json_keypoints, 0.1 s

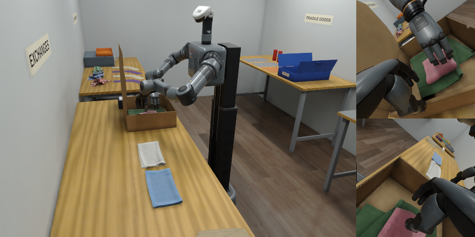R 361 -150 127, 0 -5 -100, 2 100 -5, 44, tips 17 17 124, 26 77 125, 6 77 125, -15 77 121. L 461 -36 161, 0 -3 -100, -23 97 -2, 44, tips 17 -16 123, 26 -77 124, 6 -77 124, -15 -77 121. Base. Camera 683 1683 860, -24 -88 -41, -97 25 1
{"right": {"points": [361.2, -143.5, 246.5, 360.4, -181.6, 128.4, 361.7, -117.8, 125.1], "thumb": [16.8, 16.7, 123.6], "index": [26.3, 77.0, 124.5], "middle": [5.6, 77.1, 124.6], "ring": [-15.3, 76.8, 121.0]}, "left": {"points": [461.5, -33.0, 281.0, 453.8, -4.9, 160.3, 468.3, -67.3, 161.8], "thumb": [17.1, -16.4, 123.1], "index": [26.3, -77.2, 124.5], "middle": [5.6, -76.7, 124.1], "ring": [-15.3, -76.8, 121.3]}, "base": [0.0, 0.0, 0.000]}

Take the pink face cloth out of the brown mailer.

{"right": {"points": [361.1, -138.3, 239.4, 361.3, -177.9, 121.6, 362.0, -113.8, 117.6], "thumb": [16.9, 16.4, 123.6], "index": [26.6, 77.1, 124.5], "middle": [5.6, 77.5, 124.5], "ring": [-15.6, 76.8, 121.0]}, "left": {"points": [461.0, -53.2, 264.8, 455.0, -27.0, 143.5, 466.2, -90.2, 146.3], "thumb": [17.2, -16.1, 123.1], "index": [26.6, -77.2, 124.4], "ring": [-15.6, -76.9, 121.3]}}
